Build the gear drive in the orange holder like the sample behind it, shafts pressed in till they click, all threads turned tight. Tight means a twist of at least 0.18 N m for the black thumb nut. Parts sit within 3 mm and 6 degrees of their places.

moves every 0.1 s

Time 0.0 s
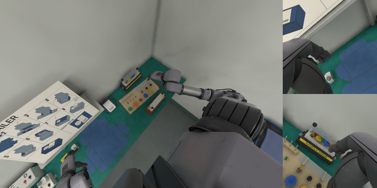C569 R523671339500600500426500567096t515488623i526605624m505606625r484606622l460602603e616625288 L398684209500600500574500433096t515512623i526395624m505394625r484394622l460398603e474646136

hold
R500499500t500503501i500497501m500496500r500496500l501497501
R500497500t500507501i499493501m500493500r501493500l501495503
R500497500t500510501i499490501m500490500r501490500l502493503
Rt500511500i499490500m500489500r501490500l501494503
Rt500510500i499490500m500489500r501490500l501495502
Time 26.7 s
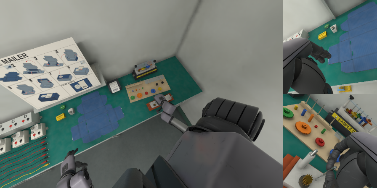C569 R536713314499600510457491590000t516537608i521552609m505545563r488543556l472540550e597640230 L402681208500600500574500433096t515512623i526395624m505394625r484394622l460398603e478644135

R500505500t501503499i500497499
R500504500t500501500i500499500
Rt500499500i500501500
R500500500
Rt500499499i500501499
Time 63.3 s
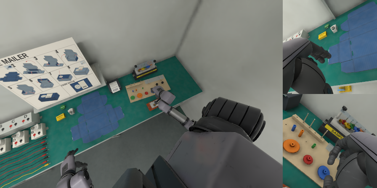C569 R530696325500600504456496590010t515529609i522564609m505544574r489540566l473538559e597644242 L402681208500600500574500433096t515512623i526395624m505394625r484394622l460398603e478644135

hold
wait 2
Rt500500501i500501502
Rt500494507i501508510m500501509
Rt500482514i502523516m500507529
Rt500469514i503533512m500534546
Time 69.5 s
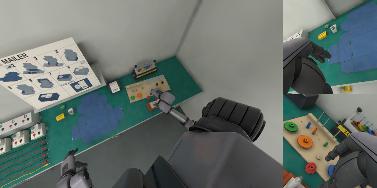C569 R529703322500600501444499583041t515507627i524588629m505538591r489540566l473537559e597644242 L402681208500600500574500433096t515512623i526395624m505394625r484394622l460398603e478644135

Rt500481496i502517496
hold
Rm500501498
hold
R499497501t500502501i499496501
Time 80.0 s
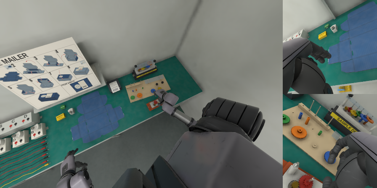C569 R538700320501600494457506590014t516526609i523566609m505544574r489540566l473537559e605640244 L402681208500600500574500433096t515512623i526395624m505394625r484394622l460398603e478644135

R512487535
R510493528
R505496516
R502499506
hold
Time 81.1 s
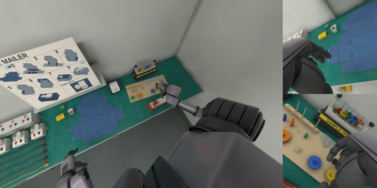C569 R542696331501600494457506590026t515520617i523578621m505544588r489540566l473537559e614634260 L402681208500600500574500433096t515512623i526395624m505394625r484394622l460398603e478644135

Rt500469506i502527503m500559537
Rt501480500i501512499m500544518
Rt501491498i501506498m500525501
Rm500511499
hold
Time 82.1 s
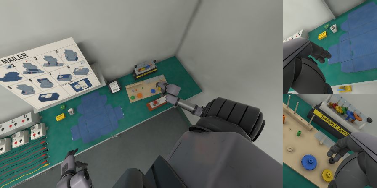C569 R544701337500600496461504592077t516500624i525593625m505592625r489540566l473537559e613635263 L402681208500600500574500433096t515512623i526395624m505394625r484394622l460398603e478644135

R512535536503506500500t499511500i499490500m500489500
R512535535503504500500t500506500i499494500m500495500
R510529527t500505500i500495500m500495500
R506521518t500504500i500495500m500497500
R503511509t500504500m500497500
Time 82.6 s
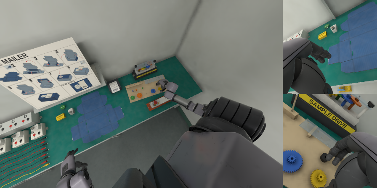C569 R549716352500600500466500594055t515511624i524582625m505581625r489540566l473537559e605640270 L402681208500600500574500433096t515512623i526395624m505394625r484394622l460398603e478644135

Rt500504500i500498500
Rt501500500
Rt500501500i500499500m500499500
hold
R500505499
R499511499
R499516499
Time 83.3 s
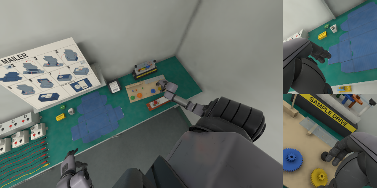C569 R549718353500600500467500594050t515514624i523579625m505579625r489540566l473537559e603641269 L402681208500600500574500433096t515512623i526395624m505394625r484394622l460398603e478644135

R500518500t500501500i500498500m500499500
R500517500t500505500i500495500m500495500
R500513500
R500507499t500505500i500495500m500495500
R500503500t500504500i500495500m500495500
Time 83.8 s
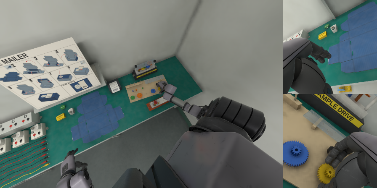C569 R549726353500600500467500594040t515519624i523574625m505574625r489540566l473537559e599644269 L402681208500600500574500433096t515512623i526395624m505394625r484394622l460398603e478644135

Rt500504500i500495500m500495500
Rt500504500i500495500m500495500
Rt500499500i500495500m500500501
Rt500504499i500498499m500499499
Rt501510498i500497499m500496498r500500498l500500498
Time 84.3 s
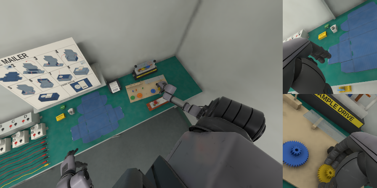C569 R549726353500600500467500594034t515520624i522569626m505571626r489540566l473537559e598644269 L402681208500600500574500433096t515512623i526395624m505394625r484394622l460398603e478644135

Rt501516497i500495499m500493498r500500497
R501499499i500494499l500500497
R500492500i499492498m500492498r500500497
R500483498500501500500r500500497l500500498
R498473488500504500500l500500498
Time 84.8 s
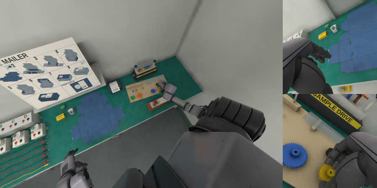C569 R549723353500600500467500594031t515523624i522569625m505570625r489540561l473537556e600643269 L402681208500600500574500433096t515512623i526395624m505394625r484394622l460398603e478644135

R496467475500507500500r500500497l500500498
R493467463500510500500
R492469456499513500500t501513497i499493499m500493498r500501497l500501498
R491473453499515500500t500506499i500496500m500497500l500501498
R491476455500515500500t499492503i500505502m500503502r500500508l500500506
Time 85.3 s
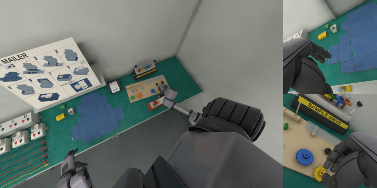C569 R546707334500600500485500599009t516537621i522560624m505562623r488541557l473538553e605641252 L402681208500600500574500433096t515512623i526395624m505394625r484394622l460398603e478644135

R494486470500510500500t499494503i500502502m500500502
Rt499498502i500499501m500498501
Ri500495500
R500500501t500505500i499494500m500496500
Rt500504500i500495500m500496500
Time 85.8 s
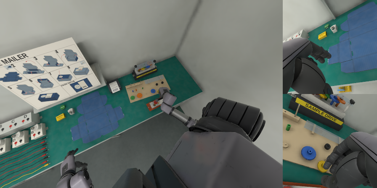C569 R544703327500600500494500600010t515534624i522559625m505560625r489540566l473538559e601642243 L402681208500600500574500433096t515512623i526395624m505394625r484394622l460398603e478644135

Rt500504500i499495500m500496500
Rt500504500i499494500m500496500
Rt500504500i499494500m500496500
R501497503t500504500m500496500
R501493507m500498500
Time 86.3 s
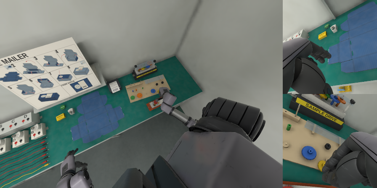C569 R544703327500600500494500600000t515540624i521552626m505553625r489540566l473538559e601642244 L402681208500600500574500433096t515512623i526395624m505394625r484394622l460398603e478644135

R503486513t501506498i500496498m500498499r500500499l500500499
R504480519t502512496i499493497m500495498r500500497l500500497
R505479520t501509497i500495498m500496499
R503483516t501503499i500497499m500499500r500500497
R502490508r500500497l500500498
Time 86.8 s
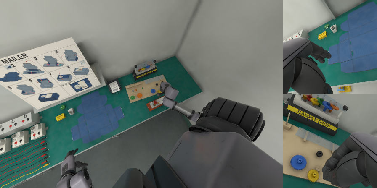C569 R546695335500600500494500600000t515542624i521552626m505551625r489540563l473538557e608639255 L402681208500600500574500433096t515512623i526395624m505394625r484394622l460398603e478644135

Rt501503499
Rr500501498l500501498
R500501500
hold
Rt501501500i500501500m500499499
Rt500488502i502516503m500493491r500500501
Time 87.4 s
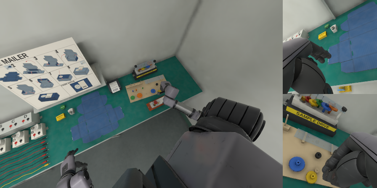C569 R546694336500600500494500600000t515542624i521552626m505551625r488541560l473539554e609639256 L402681208500600500574500433096t515512623i526395624m505394625r484394622l460398603e478644135

Rt499471503i503535503m500487473r500499502l500500501
Rt498457501i504541501m500491459r500499504l500499503
Rt501460498i504535496m500500462r500499505l500499504
Rt501473496i502521496l500499504
Rt501486497i501511497
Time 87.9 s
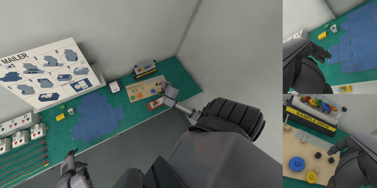C569 R546694336500600500494500600063t515494625i525601626m505542577r489540565l473538558e609639256 L402681208500600500574500433096t515512623i526395624m505394625r484394622l460398603e478644135

Rm500501498
Rm500501499
R500501501t500505501i499495501
R501506503500497500500t500509501i499492501
R501512506500493500500t500512501i499489501
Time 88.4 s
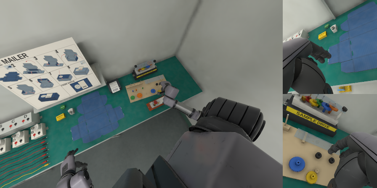C569 R546695336500600500493500600064t515493624i525600626m505544574r489540566l473537559e609638257 L402681208500600500574500433096t515512623i526395624m505394625r484394622l460398603e478644135

R503521509500489500500t500511499i499490500
R503528512500485500500t500511494i499490495
R503532514500482500500t500511489i499490490
R503533515500481500500t500510486i499490487
R503533515500482500500t500510489i499491488
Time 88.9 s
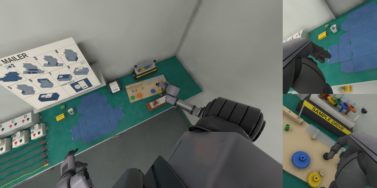C569 R547707342500600500470500595038t515510617i524583619m505544574r489540566l473537559e610637263 L402681208500600500574500433096t515512623i526395624m505394625r484394622l460398603e478644135

R503531514501483500500t500510494i499491493
R503523510501487501500t500510498i499490497
R502516507500492501500t501502499i500497499
R501507503500496500500t501503499i500496499m500500498r500500499l500500499
Rt500501500i500498500m500500499r500500501l500500501
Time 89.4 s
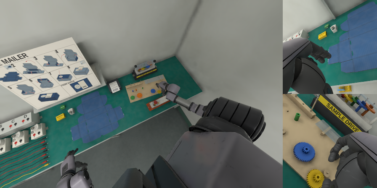C569 R549719347500600500449500586020t516522608i523571609m505544574r489540566l473537559e607639268 L402681208500600500574500433096t515512623i526395624m505394625r484394622l460398603e478644135

Rt500502501i500497501m500500501r500500501l500500501
Rt499500501i500500501m500500501r500500501
Rt500502499i500497499m500500499r500500499l500500499
R500504500t500500499i500499500m500499500l500500499
R499509500i500498500m500500501
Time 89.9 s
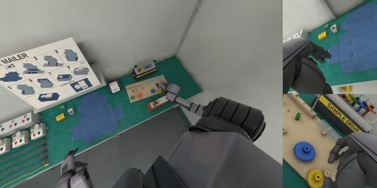C569 R549720347500600500448500586016t516525608i523567609m505543573r489540566l473537559e607639268 L402681208500600500574500433096t515512623i526395624m505394625r484394622l460398603e478644135

R499515499t500503499i500496499m500500499r500500499l500500499
R499519499t500501501i500501500m500501500r500500501l500500501
R500519500r500500501l500500501
R500516500i500502501m500500501
R500510500
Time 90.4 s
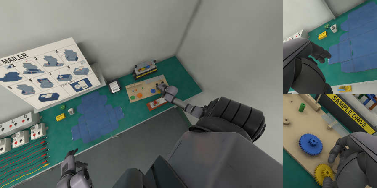C569 R548728347500600500448500586015t516525609i523568609m505544574r489540566l473537560e601642267 L402681208500600500574500433096t515512623i526395624m505394625r484394622l460398603e478644135

hold
hold
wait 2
R500501500
hold
R500501500
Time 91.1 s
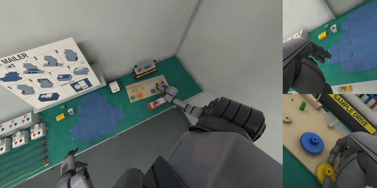C569 R548730347500600500448500586015t516525609i523567610m505544574r489540566l473537560e600643266 L402681208500600500574500433096t515512623i526395624m505394625r484394622l460398603e478644135

R500501500
hold
R500501500
R500501500
R500502500
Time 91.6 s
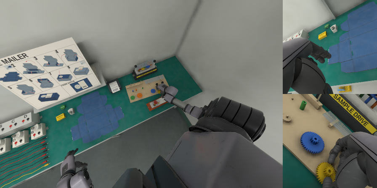C569 R549730347500600500448500586015t516525609i523567610m505544574r489540566l473537560e600643266 L402681208500600500574500433096t515512623i526395624m505394625r484394622l460398603e478644135

hold
R500500500
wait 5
R500499501t500501500i500499500
R500499501499501501500t500505500i500496500
Rt500506500i500495500
Rt500504500i500495500
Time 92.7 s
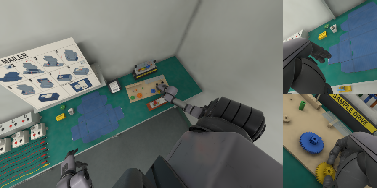C569 R549730347499600499449500586010t516529609i522564610m505544574r489540566l473537560e600643267 L402681208500600500574500433096t515512623i526395624m505394625r484394622l460398603e478644135

Rt500502500i500495500
Ri500495500
Rt500502500i500495500
Rt500503500i500495500
Rt500501500i500499500
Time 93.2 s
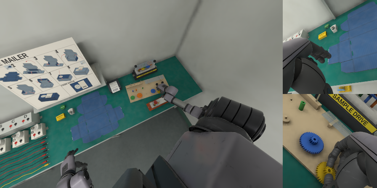C569 R548730347499600499449500586004t516532609i522557610m505544574r489540566l473537560e600643267 L402681208500600500574500433096t515512623i526395624m505394625r484394622l460398603e478644135

Rt500502498i500498498m500500499r500500499l500500499
Rt501504497i500496497m500500497r500500497l500500498
Rt501506497i500494496l500500497
R500499500m500500497r500500497
R500491500t501506498i500494497m500500497r500500497l500500497
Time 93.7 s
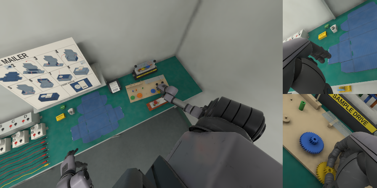C569 R548730347499600499449500586002t516533607i522556609m505544572r489540564l473537558e600643267 L402681208500600500574500433096t515512623i526395624m505394625r484394622l460398603e478644135

R501480500m500500497
R501464500m500500497r500500497l500500498
R501452499m500500497r500500497l500500498
R498449490500501500500
R496453478500502500500m500500497r500501497l500501498
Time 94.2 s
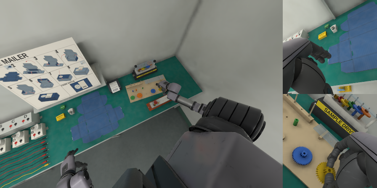C569 R548711346499600500450500586002t516533608i522556609m505544567r489540559l473537554e613635268 L402681208500600500574500433096t515512623i526395624m505394625r484394622l460398603e478644135

R493470461499505500500
R491486450499507500500
R489496443499506501500m500501498r500502499l500501499
R489500445
R493502458500501500500
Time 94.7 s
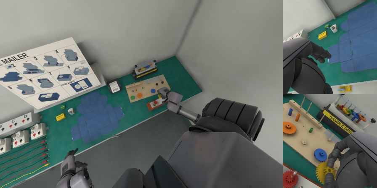C569 R544703322499600499457500590002t516533608i522556609m505545563r488542556l473539552e612635245 L402681208500600500574500433096t515512623i526395624m505394625r484394622l460398603e478644136

R495502472l500501499
R497501486
hold
hold
hold
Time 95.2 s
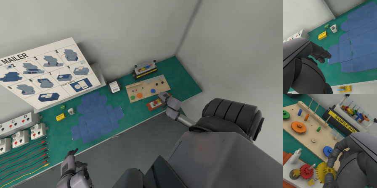C569 R543703314499600499457500590003t516533608i522556609m505545563r488543556l472540551e608635235 L402681208500600500574500433096t515512623i526395624m505394625r484394622l460398603e478644135

hold
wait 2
R500501500
R501503500499500500500
R501506499
R501506499
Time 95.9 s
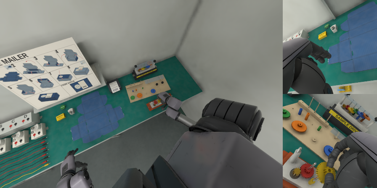C569 R543705314499600498457501590003t516533608i522556609m505545563r488543556l472540551e608636236 L402681208500600500574500433096t515512623i526395624m505394625r484394622l460398603e478644135

R500506499
R500506500
R500506500
R500506500
R500506500
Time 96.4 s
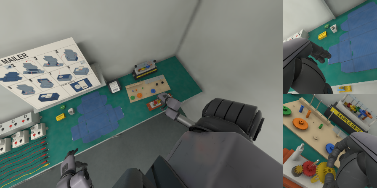C569 R543707314499600498457501590003t516533608i522556609m505545563r488543556l472540551e607636235 L402681208500600500574500433096t515512623i526395624m505394625r484394622l460398603e478644135

hold
R500502500
hold
hold
R500505500
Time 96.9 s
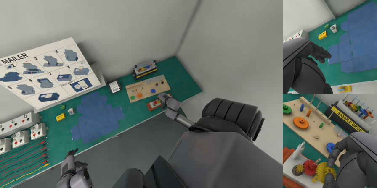C569 R543709314499600498457501590003t516533608i522556609m505545563r488543556l472540551e607637235 L402681208500600500574500433096t515512623i526395624m505394625r484394622l460398603e478644135

R500512500
R500518500
R500521500t501505499i500495498
R500518500t500502499i500498499
R500513500t500499500i500501500
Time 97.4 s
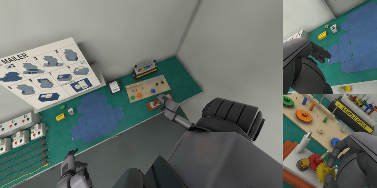C569 R543718314499600498457501590003t515533608i522556609m505545563r488543556l472540551e603639235 L402681208500600500574500433096t515512623i526395624m505394625r484394622l460398603e478644135

R500506501
Rt500499500i500501500
Rt500499500i500501500
R500500500t500497500i500503500
Rt500493501i501508500m500499503r500499503l500499502
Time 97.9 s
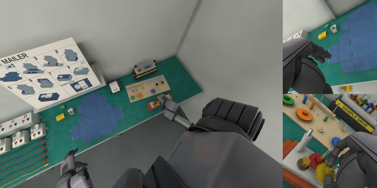C569 R543719314499600498457501590006t515530608i522558609m505545563r488543556l472540551e603639236 L402681208500600500574500433096t515512623i526395624m505394625r484394622l460398603e478644135

Ri501508500m500499507r500498506l500499504
Rt500497500m500498507r500497507l500499504
R500499500t500501499m500500506r500499505l500499505
R500491500m500500505r500500504l500499504
R501481500t500501500r500500503l500499504
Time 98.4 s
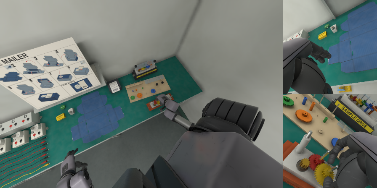C569 R543717314499600499457501590014t515526608i523566609m505543573r489540564l473538558e603639236 L402681208500600500574500433096t515512623i526395624m505394625r484394622l460398603e478644135

R501467500
R498457503t500501500i500499500
R488464516500501501500
R477478531501502501500t501503499i500497499m500500499r500500499l500500499
R469492542502502500500t500502500i500498500m500500501r500500501l500500499
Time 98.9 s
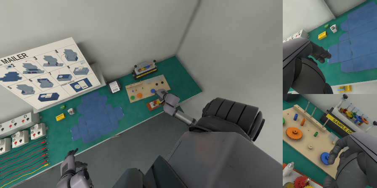C569 R537701322498600499459500591011t516528608i522564609m505543573r489540565l473538559e605639241 L402681208500600500574500433096t515512623i526395624m505394625r484394622l460398603e478644135

R467499545502502500500i500499500m500501500r500501500
R467502545502503500500t500503499i500497499m500500498r500500498l500500499
R467502545502503500500t500501500i500500501m500500501r500499500l500500501
R466502545502503500500t500501500i500498500m500499500r500499500l500500501
R467502545503503501500t500499501i500502501m500500501r500500501
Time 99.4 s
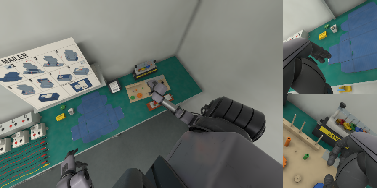C569 R520702345498600502463497593008t516530608i522562609m505543574r489539565l473538559e586649258 L402681208500600500574500433096t515512623i526395624m505394625r484394622l460398603e478644135

R467503546503503501500i500501500
R467504545503503500500
R469509542502502500500
R472515538
R479516528501501500500
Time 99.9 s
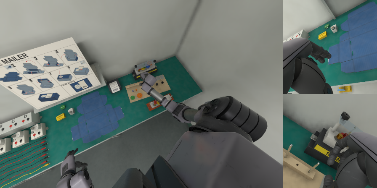C569 R505706365498600505466494594009t516529608i522563609m505543574r489540566l473538559e564651275 L402681208500600500574500433096t515512623i526395624m505394625r484394622l460398603e478644135

R486514518
R494509507
R499504502
hold
hold
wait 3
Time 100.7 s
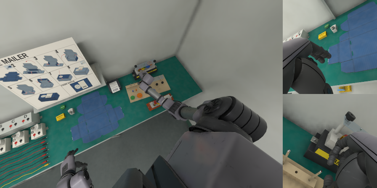C569 R502710370498600506467493594009t516529608i522563609m505543574r489540566l473538559e558650279 L402681208500600500574500433096t515512623i526395624m505394625r484394622l460398603e478644135

R498504501
R496510501
R495515501
R496517501t500502500i500499500
R498516500t500505500i500495500
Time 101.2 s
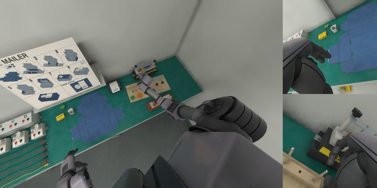C569 R500715371498600506467494594009t516529608i522563609m505543574r489540566l473538559e555650280 L402681208500600500574500433096t515512623i526395624m505394625r484394622l460398603e478644135

R499513500t500505500
R499507500t500504500i500495500
Ri500495500
Rt500502500i500495500
Rt500503500i500495500
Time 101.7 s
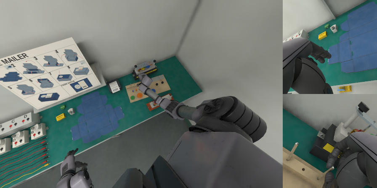C569 R500719371498600506467493594000t516535608i522555609m505543574r489540566l473538559e554650281 L402681208500600500574500433096t515512623i526395624m505394625r484394622l460398603e478644135

Rt500503500i500495500
Rt500504500i500496500
Rt500501499i500499499
Rt501503497i500497497m500500498r500500498l500500498
Rt501504497i500496497m500500497r500500497
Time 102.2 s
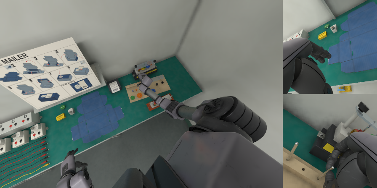C569 R500719371498600506467493594000t515537608i521552609m505543574r489540565l473538559e554650281 L402681208500600500574500433096t515512623i526395624m505394625r484394622l460398603e478644135

Rm500500497l500500497
R500499500t501505498i500496498m500500497r500500497
R500490500m500500497r500500497l500500498
R501480499501499500500m500500497l500500498
R507471493501496500500m500500497r500500497l500500498
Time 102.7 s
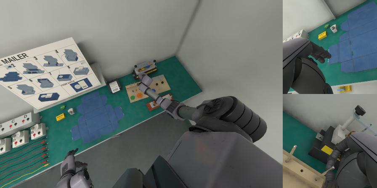C569 R500715371498600507467493594000t515537608i521552609m505544568r489540561l473538555e555650280 L402681208500600500574500433096t515512623i526395624m505394625r484394622l460398603e478644135

R516466484500493500500
R528471471499489500500m500500497r500501497l500501498
R536479463499486500500
R540484458499484500500
R540484457500483500500m500501498r500501499l500501498
